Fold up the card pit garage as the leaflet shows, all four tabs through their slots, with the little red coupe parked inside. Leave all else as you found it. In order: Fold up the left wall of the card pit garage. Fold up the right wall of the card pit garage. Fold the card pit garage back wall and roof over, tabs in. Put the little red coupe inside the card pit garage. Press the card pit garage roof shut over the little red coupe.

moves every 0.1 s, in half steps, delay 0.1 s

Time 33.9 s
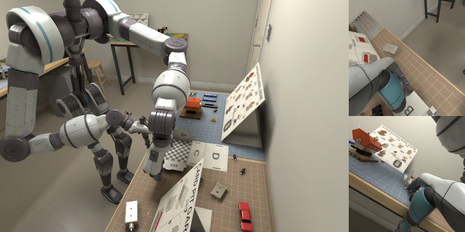C535 R473674441543589488586455476119t521486652i530625655m506630654e317650418 L480664389519590538543457580000t530446600i526441654m508445593e498577495

L502506501
Li500501500
hold
Li500501500
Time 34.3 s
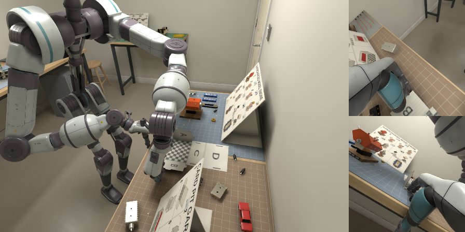C535 R473674441543589488586455476119t521486652i530625655m506631655e317650418 L480666389520591537543458580000t530446600i526440653m508445593e498578496

Li500499500
Li499500500
Li500501500
L501504498
Rm500499500
hold
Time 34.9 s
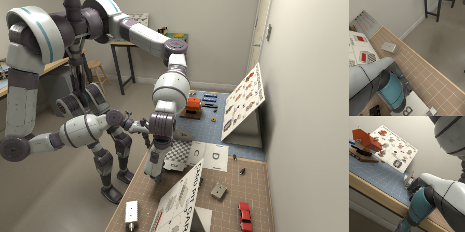C535 R473674441543589488586455476119t521486652i530625655m506631655e317650418 L480666389520591537543458580000t530446600i526441653m508445593e498578496

hold
L507500510
L514498525
L517494530
Rm500500499 L513486530
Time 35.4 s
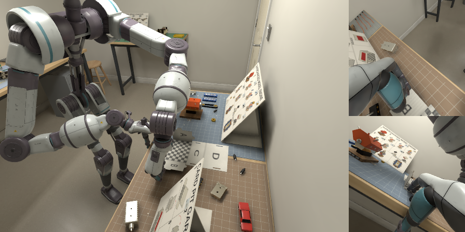C535 R473674441544589488586455476119t521486652i530625655m506630655e317650418 L481666392520591537543458580000t530446600i526441653m508445593e500578498

L510472527e524478528
L512462531e526470532
Ri498487502 L512460537e528472539
Rm500500501 L515468544e529478544
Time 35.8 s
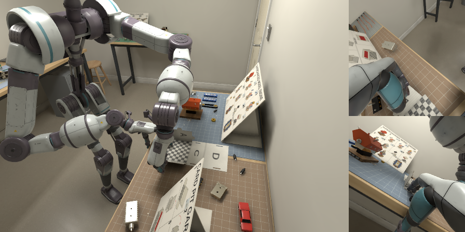C535 R473674441544589488586455476119t521486652i530625655m506630654e317650418 L483660398520591537543458580000t530446600i526440654m508445593e505574505

L525478546
L535486546
Ri498486503 L548500543i500501500
L556512539
